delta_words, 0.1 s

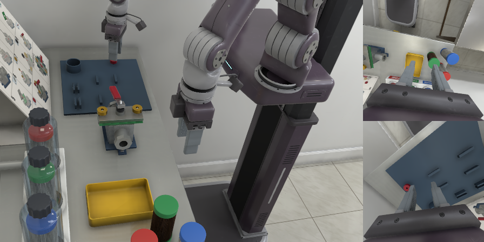R -123 754 1197, 0 100 -1, -15 -1 -99, 39. L 97 586 623, 1 100 0, 27 0 -96, 43. Base. Camera 1698, 9 65 76, 99 -14 0

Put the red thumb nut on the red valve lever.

R left 8 down 22 away 50 tipaway 1 ccw 10 L right 0 tipaway 0 B500500500
